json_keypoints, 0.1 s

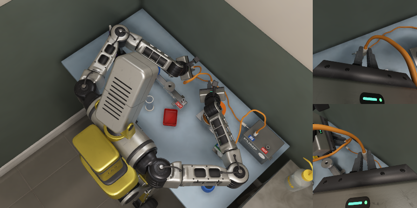R 550 -40 992, 67 58 -47, 73 -64 24, 13. L 567 107 934, 67 6 -74, -39 -82 -42, 13. Base. Camera -136 -416 2343, 28 31 -91, 75 -66 0
{"right": {"points": [470.1, -109.5, 1048.5, 537.9, -29.2, 988.2, 562.1, -50.5, 996.2]}, "left": {"points": [486.7, 99.5, 1023.5, 560.4, 93.3, 927.6, 573.3, 120.5, 941.4]}, "base": [0.0, 0.0, 0.000]}

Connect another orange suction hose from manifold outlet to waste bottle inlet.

{"right": {"points": [448.7, -114.5, 1047.1, 529.7, -39.7, 998.6, 543.0, -54.7, 1002.1]}, "left": {"points": [454.6, 80.1, 1022.4, 540.2, 79.2, 937.8, 545.6, 97.4, 945.5]}, "base": [-0.1, 0.0, 0.000]}
